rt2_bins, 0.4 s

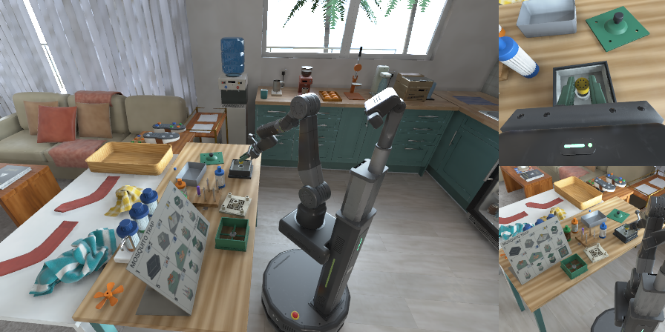R 573 57 101, 59 49 -64, 64 -77 0, 23. Base. Camera -425 845 876, 64 -55 -55, -65 -76 0

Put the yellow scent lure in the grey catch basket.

0 128 128 122 128 128 128 215 128 128 128
